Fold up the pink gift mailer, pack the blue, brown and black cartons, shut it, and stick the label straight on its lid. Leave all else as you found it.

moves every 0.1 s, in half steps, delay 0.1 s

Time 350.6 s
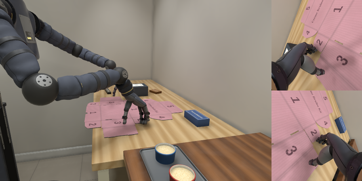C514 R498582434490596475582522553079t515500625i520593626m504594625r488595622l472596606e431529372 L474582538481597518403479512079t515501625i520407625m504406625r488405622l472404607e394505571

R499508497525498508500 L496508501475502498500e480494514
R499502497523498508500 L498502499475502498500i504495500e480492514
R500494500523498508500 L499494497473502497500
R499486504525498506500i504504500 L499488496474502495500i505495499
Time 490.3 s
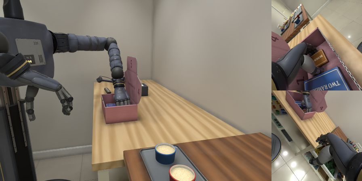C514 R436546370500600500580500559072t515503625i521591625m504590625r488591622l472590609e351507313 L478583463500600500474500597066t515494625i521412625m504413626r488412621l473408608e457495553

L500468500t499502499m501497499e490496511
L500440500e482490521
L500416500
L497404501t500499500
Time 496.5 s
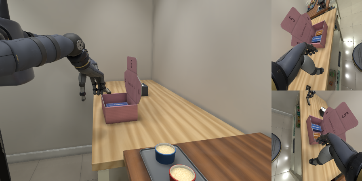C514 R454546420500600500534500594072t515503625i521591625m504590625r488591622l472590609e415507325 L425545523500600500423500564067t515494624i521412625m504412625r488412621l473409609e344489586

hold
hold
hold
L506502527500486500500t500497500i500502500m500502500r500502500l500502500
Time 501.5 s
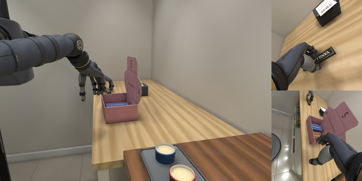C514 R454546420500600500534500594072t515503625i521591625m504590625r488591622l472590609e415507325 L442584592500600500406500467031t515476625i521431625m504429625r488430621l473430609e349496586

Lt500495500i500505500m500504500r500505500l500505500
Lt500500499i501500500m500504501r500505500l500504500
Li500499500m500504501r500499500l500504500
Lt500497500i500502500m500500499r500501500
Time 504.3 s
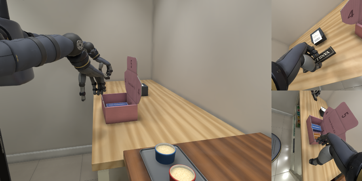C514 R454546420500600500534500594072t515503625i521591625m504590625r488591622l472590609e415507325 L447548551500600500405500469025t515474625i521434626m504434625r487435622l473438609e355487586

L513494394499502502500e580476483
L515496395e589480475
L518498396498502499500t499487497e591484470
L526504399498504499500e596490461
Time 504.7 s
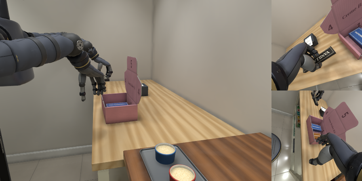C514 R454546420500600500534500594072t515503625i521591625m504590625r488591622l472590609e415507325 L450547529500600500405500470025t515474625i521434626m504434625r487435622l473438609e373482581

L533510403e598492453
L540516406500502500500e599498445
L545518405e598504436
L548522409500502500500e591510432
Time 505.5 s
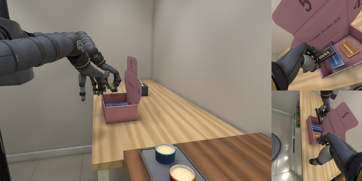C514 R454546420500600500534500594072t515503625i521591625m504590625r488591622l472590609e415507325 L469555489499600500404499473025t515474625i521434626m504434625r487435622l473438609e411485553

L547520417499502497500e552520421
L528512448
L508504482
L499500502
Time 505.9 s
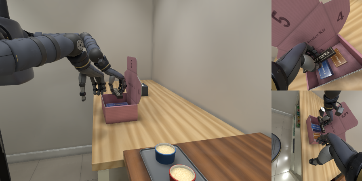C514 R454546419500600500534500594072t515503625i521591625m504590625r488591622l472590609e415507325 L475558477500600500404500473025t515474625i521434626m504434625r487435622l473438609e418488542

hold
hold
hold
L500542500
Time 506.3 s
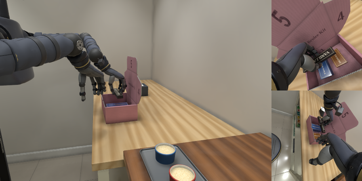C514 R454546420500600500534500594072t515503625i521591625m504590625r488591622l472590609e415507325 L475558477500600500404500473025t515474625i521434626m504434625r487435622l473438609e418488542

L497578501502500501500
L497580503e506544487
L499556502e502528494
L500528500e501512498
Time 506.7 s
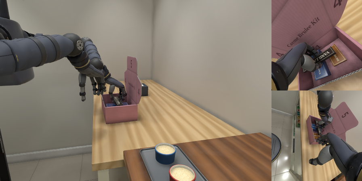C514 R454546420500600500534500594072t515503625i521591625m504590625r488591622l472590609e415507325 L475573478500600500404500473025t515474625i521434626m504434625r487435622l473438609e419496540

L498508499
hold
hold
Lt499490498i500506499m500502500r500501500
L500500500t500497500i500502500m500501500
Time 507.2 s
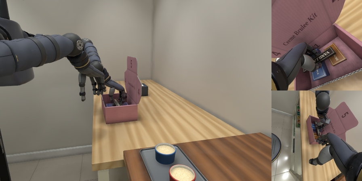C514 R454546420500600500534500594072t515503625i521591625m504590625r488591622l472590609e415507325 L475574478500600500404500473025t515474625i521434626m504434625r487435622l473438609e419497540

Lt500501500i500499500m500499500r500499500l500499500
Lt500502500i500498500m500498500r500498500l500497500
Lt500503500i500496500m500496500r500496500l500496500
Lt500504500i500496500m500495500r500495500l500495500
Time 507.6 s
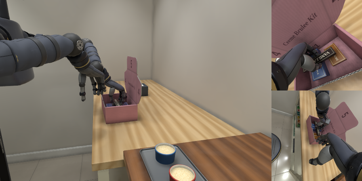C514 R454546420500600500534500594072t515503625i521591625m504590625r488591622l472590609e415507325 L475574478500600500404500473029t515477625i521432626m504432625r487433622l473436609e419497540

Li500494500m500495500r500493500l500489500
hold
Li500498499
hold
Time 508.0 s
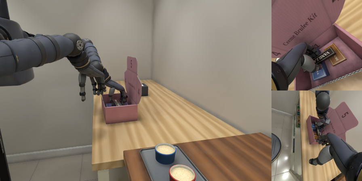C514 R454546420500600500534500594072t515503625i521591625m504590625r488591622l472590609e415507325 L475574478500600500404500473038t515480625i521426626m504427625r487426622l473425609e419497540

hold
hold
L500496500
L500474500t500500499
L500448500
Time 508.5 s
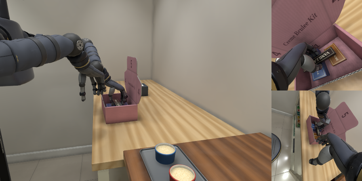C514 R454546420500600500534500594072t515503625i521591625m504590625r488591622l472590609e415507325 L475572478500600500404500473038t515480625i521427625m504427625r487426622l473424609e419496540

L496426499500502500500
L487422494501506498500e490450516
L467436485500516494500e487456519
L449460476501526492500e486472523
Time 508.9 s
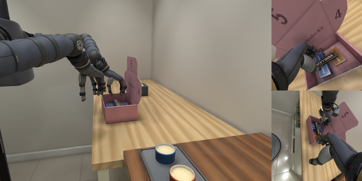C514 R454546420500600500534500594072t515503625i521591625m504590625r488591622l472590609e415508325 L472557476502600500402502479038t515480624i521427625m504427625r487426622l473424609e417487543

L439476473499532489500e485484525
L438484472499532489500
L438490472499532489500
L438490472499532489500
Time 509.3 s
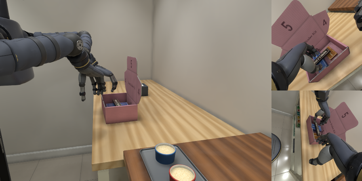C514 R454546420500600500534500594072t515503625i521591625m504590625r488591622l472590609e415507325 L459553470510599499401510502038t515480624i521427625m504427625r487426622l473424609e414485548

L438490472499532489500e490494509
L441490474501528490500
L463494483500518494500
hold
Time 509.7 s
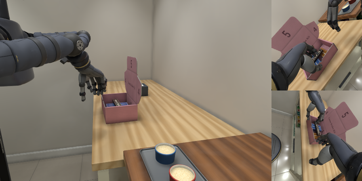C514 R454546420500600500534500594072t515503625i521591625m504590625r488591622l472590609e415508325 L448551465517598497404518521038t515480624i521427625m504427625r487426622l473424609e413484550

hold
hold
L500500500
R503500499503502499500t500495500i500505500m500506501r500505500l500506497 Lt500504500i500495500m500495500r500496500l500495500
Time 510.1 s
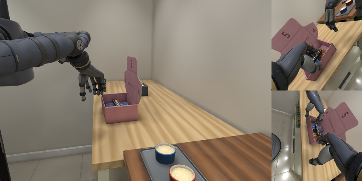C514 R454546420500600500534500594072t515503625i521591625m504590625r488591622l472590609e415507325 L448551465517598496404517522038t515480624i521427625m504427625r487426622l473424609e413484550

R525502494508510494500t500494500r500506500l500507497 L498504499t500513500i500487500m500486500r500487500l500487500
R549504487514520490500m500505500 L498510499t500520500i500479500m500480500r501483500l500481498
R561504483519524487500 L500516500t501518500i500482500m500482500r500482500l500485497
R563504481522524486500 L500516500r500489499
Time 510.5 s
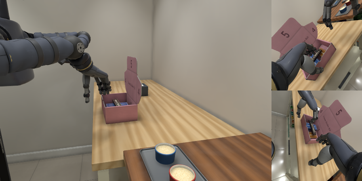C514 R463546418506599509544489589084t515497625i521596625m504596625r488597622l473595607e411505322 L448553465517598496404517522076t515498624i521407625m504408626r488408622l473406607e413486550

R561506483522524486500 L500514500i500497500
R560506485520524486500 L500514500
R562506485520526486500 L499516502
R565506488520526486500 L500516500
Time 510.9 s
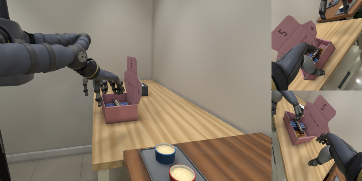C514 R476547415519596522557471577084t515497625i521596625m504596625r488597622l473595607e408504321 L448556465517599496404517522084t515503624i521404625m504404626r487403621l473403606e413488550

R573508491520524486500 L500514500
R581510498519522487500 L498514499
R587514513511516491500 L500514500
R583516524506508496500 L500514500
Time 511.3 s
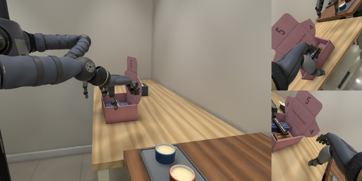C514 R494549415531590530565457563084t515497625i521596625m504596625r488597622l473595607e412512324 L448559465517598496404517522084t515503624i521404625m504404626r487403621l473403606e414491549

R554510521 Le502502494
R520504509 L499504502
hold
hold
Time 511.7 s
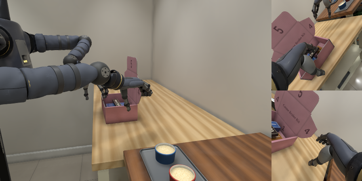C514 R501551418532590530566456561084t515497625i521596625m504596625r488597622l473595607e417518328 L448561465517598496404517522084t515503624i521404625m504404626r487403621l473403606e414491549

hold
hold
R523510527e524514523 L502522501
R540516550e543536546 L502540501
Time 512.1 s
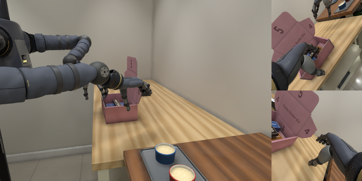C514 R502552419532590530566456561084t515497625i521596625m504596625r488597622l473595607e418519330 L448562465517598496404517522084t515503624i521404625m504403626r487403621l473403606e414492549

R533514553 L504540501
R510506544 L503524503
R488500523499500497500 L497510501
R473496506
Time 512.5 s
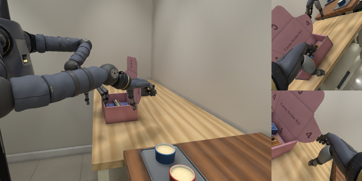C514 R506554429532590530565456562084t515497625i521596625m504596625r488597622l473595607e424525337 L449568465517598496404517522085t515503624i521402625m504403626r487403621l473403606e414497549

R470498500
R473500504i500501500 Li500502500
R475502506 L502500501i500501500
R474500508
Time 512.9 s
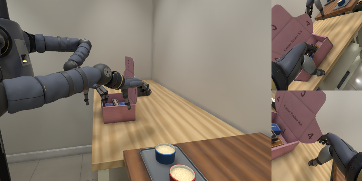C514 R500553429532590530565456562084t515497625i521597625m504596625r488597622l473595607e421525335 L448568465517599496404517522083t515503624i521404625m504403626r487403621l473403606e414497549

R473500510 L500500500i500499500
R473498512
R474500514
R475500519
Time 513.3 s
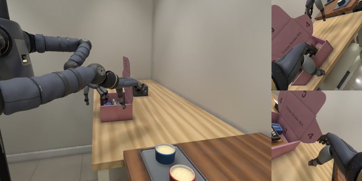C514 R494553431532590530565456562084t515497625i521597625m504596625r488597622l473595607e419526334 L448568465517598496404517522084t515503624i521404625m504403626r487403621l473403606e414497548

R475500525
R473500529
R473500531
R474500531
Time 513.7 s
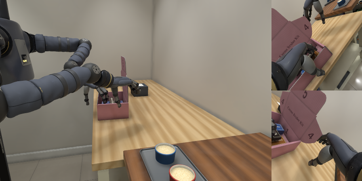C514 R489554437532590530565456562084t515497625i521597625m504596625r488597622l473595607e420530337 L448568465517598496404517522084t515503624i521404625m504403626r487403621l473403606e414497548

R480500529i500499500
R485500520
R499500491
R514500460 Li501500500
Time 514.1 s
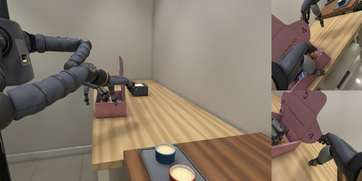C514 R486554440532590530565456562084t515497625i521596625m504596625r488597622l473595607e420532338 L448568465517598496404517521084t515503624i520404625m504403626r487403621l473403606e414497549

R524500434
R525498426i500501500 Li501500500
R517498449
hold
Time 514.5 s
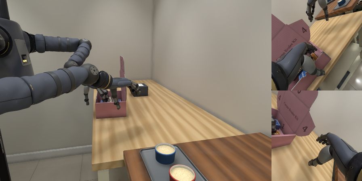C514 R491553427532590530565456562084t515497625i521596625m504596625r488597622l473595607e416523330 L448568465517598496404517521084t515503624i520404625m504403626r487403621l473403606e414497549

hold
Li501500500
hold
hold
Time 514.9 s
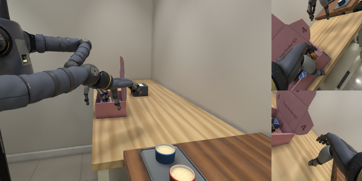C514 R491553427532590530565456562084t515497625i521597625m504596625r488597622l473595607e416523330 L448568465517598496404517521084t515503624i521404625m504403626r487403621l473403606e414497548

R472494478496494505500 L498458512
R441490461490486509500 L499424529500502500500e474436538
R424488476485482512500 L496432562499506497500e445440568
R420494506484482516500 L492464592498510495500e415462594
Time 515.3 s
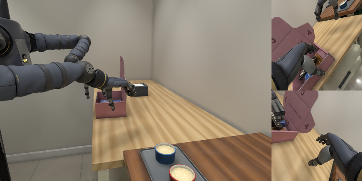C514 R481552421525593527562463569084t515497625i521597625m504596625r488597622l473595607e411513324 L448557471518598496404518523084t515503624i522404625m504403626r487403621l473403606e409488556

R427500541484486516500 L492484609498512495500
R438500563486492510500 L497486613498512495500
R447506575491500508500 L496490611498510495500
R455504577496506505500 L495486608498510495500e375484563
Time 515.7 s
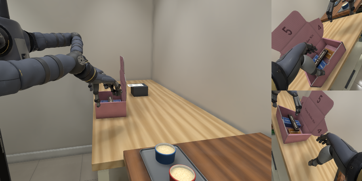C514 R466553433516597519560476576084t515497625i521597625m504596625r488597622l473595607e417519330 L447554495521597492408523531084t515503624i522404625m504403626r487403621l473403606e384485576

R456504580497508503500 L496488606499510496500e377494551
R455504582497510503500 L501486608498506493500e384512537
R457504583497510503500e551560593 L514488608498498489500e398522527
R457504583497510503500 L528488605496492486500e423522516
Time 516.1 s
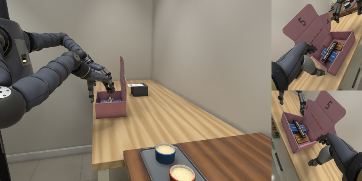C514 R457554450514598516566479572084t515497625i521597625m504596625r488597622l473595607e427534347 L448551518527596490410528534084t515503624i522404625m504403626r487403621l473403606e359486585

R458504581495508502500 L544490593494488485500e458518507
R459510577497508503500 L559494581495484484500e486514504
R469534559497508503500 L579504554495484484500
R479554542 L588510526496486486500
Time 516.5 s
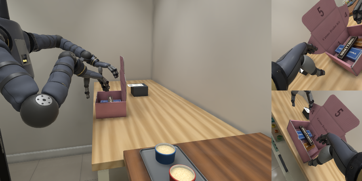C514 R449557466513598512571482568084t515497625i521597625m504596625r488597622l473595607e433544368 L461550535538592489411540523084t515503624i522404625m504404626r487403621l473403606e356490586

R489542520 L561508506499490491500
R497516503500500500500 L524502498
R499500497
hold
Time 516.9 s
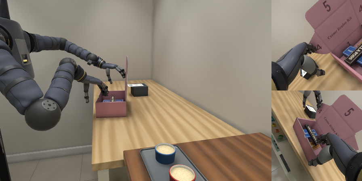C514 R447562468513598512571483568084t515497625i521597625m504596625r488597622l473595607e432547370 L469551535542590491412543519084t515503624i522404625m504404626r487403621l473403606e362493585

hold
hold
R502488507499512504500t500503500i500495500m500495500r500495500l500495502 L493498515500504500500
R502478518498526506500 L484494528500510500500
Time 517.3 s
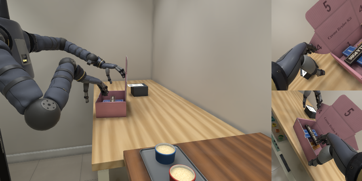C514 R447561468512599511574484566083t515498625i521595625m504595625r488596622l473594607e432547372 L468551536542590490412543520084t515503624i522404625m504404626r487403621l473403606e361493585

R501480528497532508500t500503500i500495500m500495500r500495500l500495502 L481492536500512500500
R501492528496534507500t499503500i500495500m500495500r500495500l500495501 L481494538500510500500
R502498526495534509500t499503500i500495500m500495500r500495500 L482496534500510500500
R502500524497534508500i500495500m500495500r500495500l499497500 L483494532500510500500
